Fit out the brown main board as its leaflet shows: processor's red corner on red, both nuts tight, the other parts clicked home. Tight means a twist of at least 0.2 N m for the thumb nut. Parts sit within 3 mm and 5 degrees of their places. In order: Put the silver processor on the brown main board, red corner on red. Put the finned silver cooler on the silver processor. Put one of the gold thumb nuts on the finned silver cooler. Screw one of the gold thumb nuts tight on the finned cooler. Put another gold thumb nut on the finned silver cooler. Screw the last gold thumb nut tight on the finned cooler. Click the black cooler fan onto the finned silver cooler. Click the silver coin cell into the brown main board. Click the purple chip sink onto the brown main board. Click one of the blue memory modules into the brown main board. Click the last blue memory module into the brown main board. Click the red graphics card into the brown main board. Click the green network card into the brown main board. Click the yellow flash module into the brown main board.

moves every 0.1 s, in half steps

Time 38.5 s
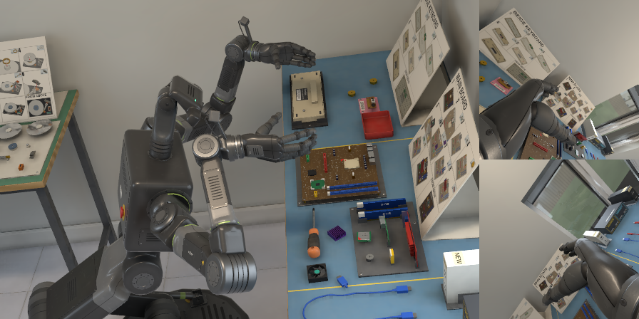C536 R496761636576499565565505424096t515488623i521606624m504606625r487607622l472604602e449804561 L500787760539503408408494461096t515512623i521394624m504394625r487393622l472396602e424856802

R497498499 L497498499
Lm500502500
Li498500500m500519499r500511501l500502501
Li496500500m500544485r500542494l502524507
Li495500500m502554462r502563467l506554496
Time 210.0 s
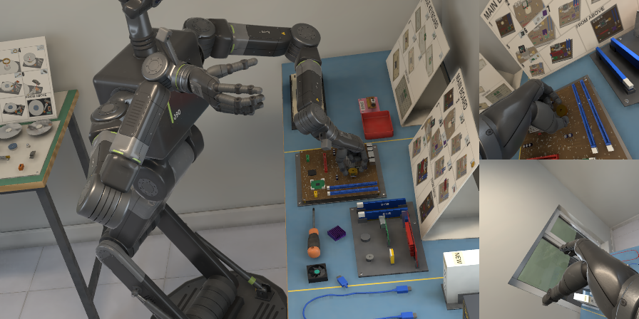C536 R480695586600499506506505400096t515488623i521606624m504606625r487607622l472604602e392743563 L532846693500600498401500486018t515476625i515430626m506457574r490460566l478460559e507778765

L498498501503392501500
L496500502504404503500t500496500i500503500e495534423
L496500502501430502500t500494500i500505500
L498498501501460502500t500494500i500505500
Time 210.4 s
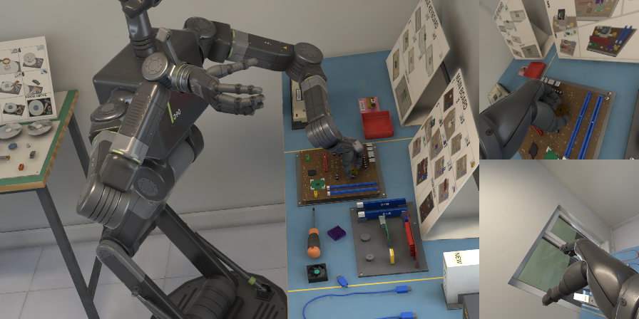C536 R480695586600499506506505400096t515488623i521606624m504606625r487607622l472604602e392743563 L532846693500600499439499421013t515473625i515433626m506457574r490460566l478460559e506785750

L496498502501490502500t500498500l501501500
L499498503500514500500t501495498i501506498m500500499r500500499
L499498503499546498500t501489497i502511497m500500497r500500497l501500498
L499498503499574498500t501486496i502514496e507472551
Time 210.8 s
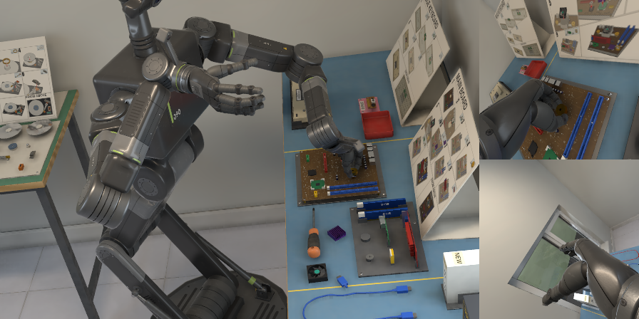C536 R480695586600499506506505400096t515488623i521606624m504606625r487607622l472604602e391743562 L532846693500600499438499422011t516471625i515434625m506457573r490460566l479461559e506784752

L499498503501596497500t500488497i501511497m500500497r500500497l501500497
L499498503502608499500t499487496i501512496m500500497r500500497l501500497
L499498503500614500500t500486496m500500497e497452590
L499498503499616498500m500500497r500500497l500500498
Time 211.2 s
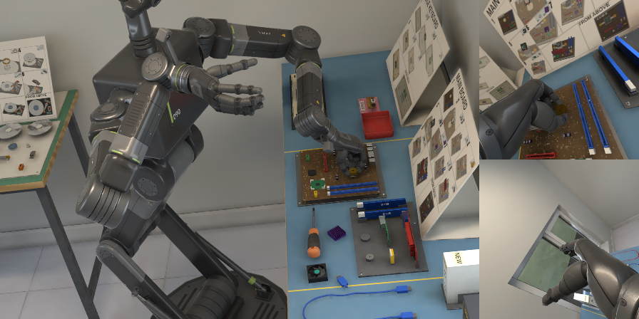C536 R480695586600499506506505400096t515488623i521606624m504606625r487607622l472604602e391743562 L532846693500600500400500491010t516471624i515436625m507457569r490461561l479461555e507776767

L500498504499614498500m500500497r500499497l500500498
L500496504499614498500e483448573
L500498504499610498500t499487496m500500497r500499498l500499498
L501498502497598499500t499490497i502510497
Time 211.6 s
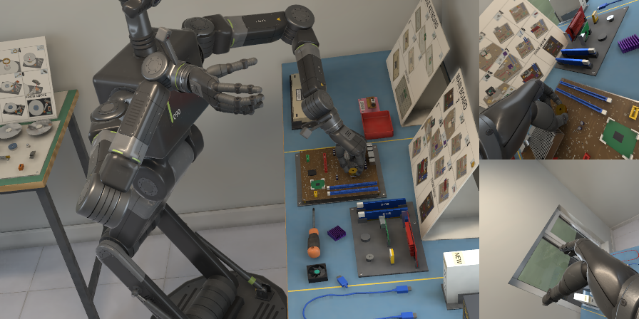C536 R480694586600499506506505400096t515488623i521606624m504606625r487607622l472604602e391743562 L531846693501600500424500565010t517470624i515435625m507457565r490460558l479460553e504766781

L504496503497568499500t500497499i501504499m500500501r500500501l501500500
L504496503497538499500t500501500i500499500l500501501e508466498
L503498501500510500500t500501500
L500498500500488500500t499502500i500499500
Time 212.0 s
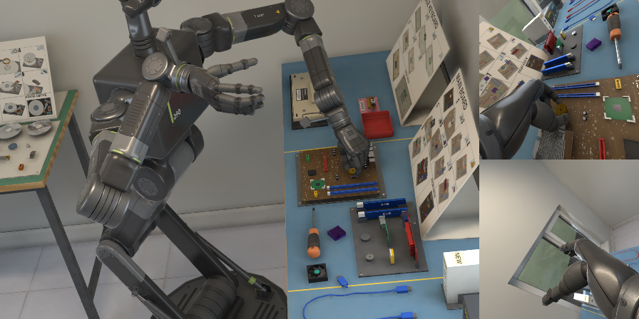C536 R480695586600499506506505400096t515488623i521606624m504606625r487607622l472604602e392743562 L532846693501600499449501586012t518472624i515433625m507457566r490460559l478461553e505760782

L498498501500456500500t499502500i500498500
L501498502498426501500t499502500
L500498500498404501500e501552472
L499498498500392500500t499502500m500500503r500500502l501500502
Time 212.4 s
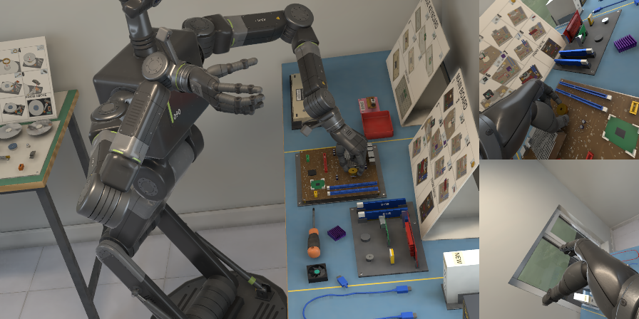C536 R480695586600499506506505400096t515488623i521606624m504606625r487607622l472604602e392743563 L532846694500600499416500554016t517474624i515431625m507456566r490460559l478461553e504768781

L501498497500384500500m500500505r500500504l501501503e517548427
L499498498500384500500t499501500m500500503r500500504l500500505
L500498500501386502500t499501500m500500502r500499503l500500503
L498500501501386502500m500500502r500500502l500500503e506544406
